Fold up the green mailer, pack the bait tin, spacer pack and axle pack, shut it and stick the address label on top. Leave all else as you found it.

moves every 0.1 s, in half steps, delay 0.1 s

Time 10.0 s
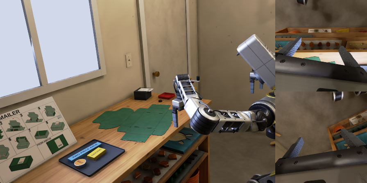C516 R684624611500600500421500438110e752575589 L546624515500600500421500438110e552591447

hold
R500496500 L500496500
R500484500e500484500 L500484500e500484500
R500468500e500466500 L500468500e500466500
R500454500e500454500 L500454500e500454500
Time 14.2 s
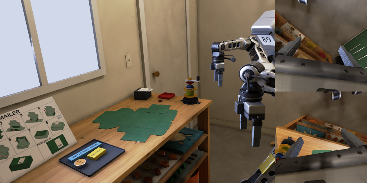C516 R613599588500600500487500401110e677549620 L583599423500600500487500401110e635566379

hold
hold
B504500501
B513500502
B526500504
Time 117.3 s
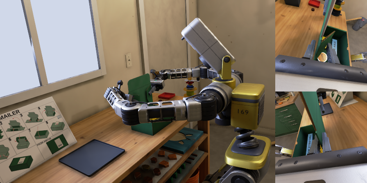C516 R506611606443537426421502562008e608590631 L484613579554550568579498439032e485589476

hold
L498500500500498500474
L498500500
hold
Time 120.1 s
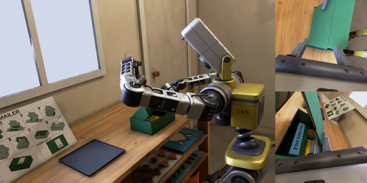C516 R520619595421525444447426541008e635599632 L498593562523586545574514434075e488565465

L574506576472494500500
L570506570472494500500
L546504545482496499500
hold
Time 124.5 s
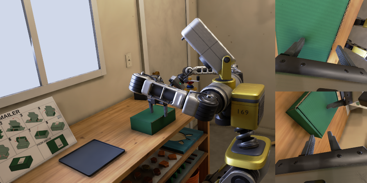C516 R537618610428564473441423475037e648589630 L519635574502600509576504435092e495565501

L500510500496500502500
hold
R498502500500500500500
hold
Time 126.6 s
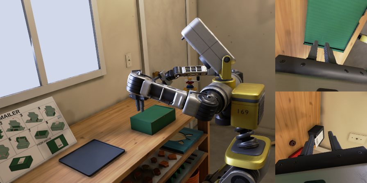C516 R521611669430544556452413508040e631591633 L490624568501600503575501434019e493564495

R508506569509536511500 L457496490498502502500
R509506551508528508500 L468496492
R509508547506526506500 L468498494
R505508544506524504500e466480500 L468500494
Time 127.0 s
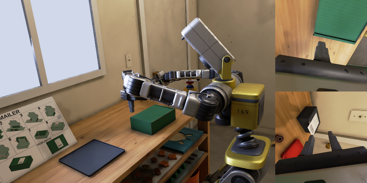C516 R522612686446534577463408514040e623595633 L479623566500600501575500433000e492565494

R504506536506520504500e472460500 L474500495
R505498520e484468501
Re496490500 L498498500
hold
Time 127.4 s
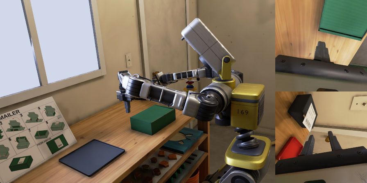C516 R523613693457529585468407515040e618590633 L474623565500600501575501434000e492567494

hold
L500504500498500500500
hold
hold
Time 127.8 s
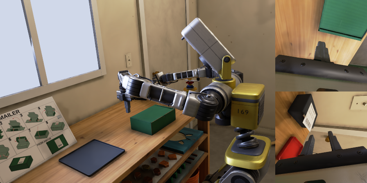C516 R523613693457529585468407516040e618590633 L474623565500600501575501434000e492566494

hold
R493528516e484494499
R484556531e466484496
R482566539e452480493 Le500500500
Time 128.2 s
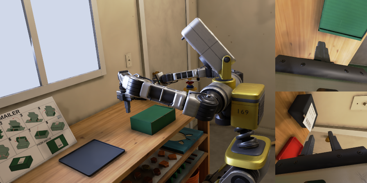C516 R523615694456529585468407516040e617589633 L474623565500600500575500433000e492566495

R482562537e447484489 Le500500502
R484554537e447498487
R482544539e449514485
R480534541
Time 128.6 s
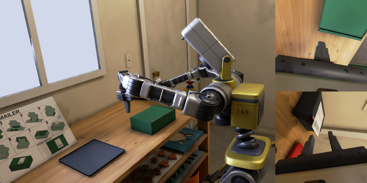C516 R519628703456529585468407515040e606587631 L474623565500600500575500434000e492566495

R480524539
R484512527
R493504514
R498500504
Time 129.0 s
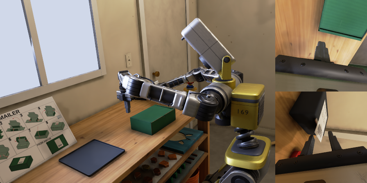C516 R515634710456529585468407516040e596592627 L474623565500600500575500434000e492566495

R500500502
hold
R500500500500500500460
hold
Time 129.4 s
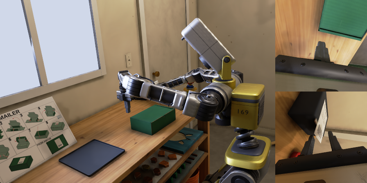C516 R515634711456529585467407516040e595593627 L474623565500600500575500434000e492566495

hold
hold
L500500500
hold
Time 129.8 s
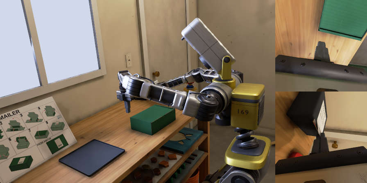C516 R514633711456529585468406515000e595593627 L474623565500600500575500434000e492566495

hold
hold
R509484486
R516462473
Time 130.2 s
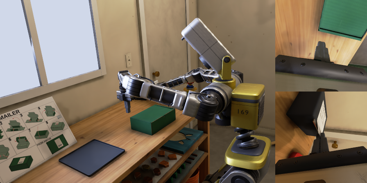C516 R515633711456529585468406515000e595593627 L474623565500600500575500434000e492566495

R518444457
R517440453
R510436432498502498500
R507428410496506496500e536440502
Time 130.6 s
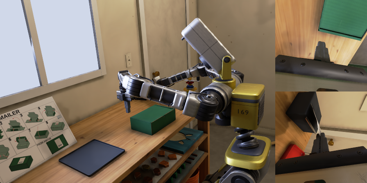C516 R518622702457529585467407516000e605584630 L474623565500600500575500434000e492566495

R504428392496506496500e522442497
R502440386498508496500
R501456382498508496500
R497466376496508496500
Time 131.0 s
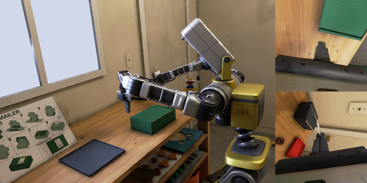C516 R519608679461532586466408519000e610573630 L474623565500600500575500434000e492566495

R497474370496510494500
R497476370496510494500e453466477
R497482370496510494500e445468473
R499488368496510496500e436474466
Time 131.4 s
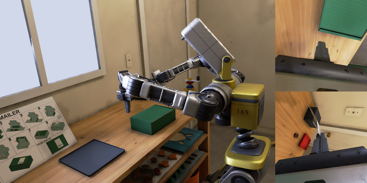C516 R518602652468536588464410523000e604567627 L474623565500600500575500434000e492566495

R498496366496510496500e428474458
R498500366496510494500e421452437
R498502366496510494500e421432415
R499502368496510496500e424426396
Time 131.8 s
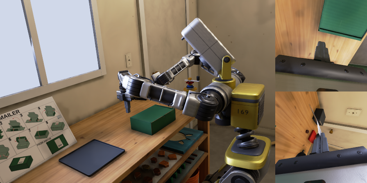C516 R518602624475539589462412528000e590560618 L474623565500600500575500434000e492566495

R499506370496510496500e431432382
R499510370496508494500e439442370
R499516372496508494500e448454363
R501520380496510496500e455482381
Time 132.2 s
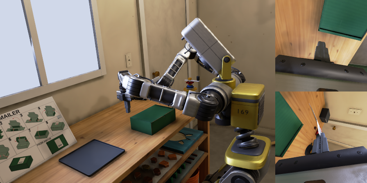C516 R518603597482541589461414532000e575545594 L474623565500600500575500434000e492566495

R501530408e460510422
R501542440496504498500 L506502504
R500550470498502498500 L531504526
R499554488 L557508549
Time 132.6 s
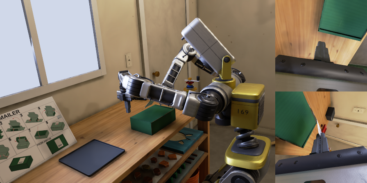C516 R518610579487543589461415536000e566545575 L475623565500600500575500434000e492566495

R500558498 L571512560
R500556500e478540505 L573512560
R500536500e486530507 L571512560
R500514500 L571512560
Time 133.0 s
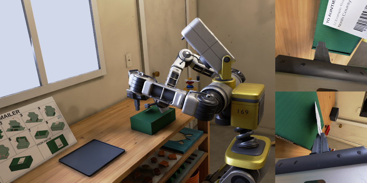C516 R518622578487543589461415536000e561553574 L490626577500600500575500433000e496567504

L573512560
L567510556
L542508534500502500500
L515502513
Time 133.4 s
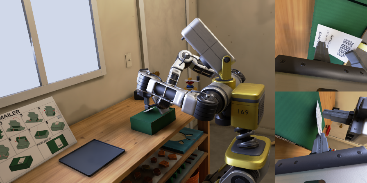C516 R518622578487543589461415536000e560555574 L504628590500600500575500433000e504569516

hold
hold
L500516500
L500530498
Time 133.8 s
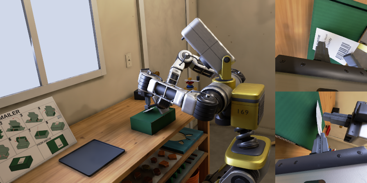C516 R518622578487543589461415536000e560555574 L505628590500600500574500433000e506569518

L500530498
L498520500
L498516500
L498516500
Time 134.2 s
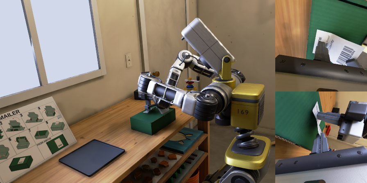C516 R518623579487543589461415536000e560555574 L505633590500600500574500433000e505571518

L498518500
R502496498500500500516 L498520500
R502494498 L496520500
R500496498 L498518500
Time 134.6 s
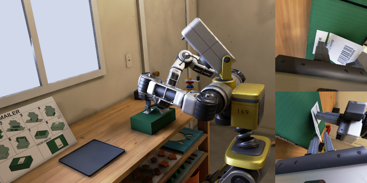C516 R518622578487544589461415536016e560555575 L505634590500600501574500433000e505572518

hold
R502500502498500500500
R524498503486498501500
R546492507472498504509
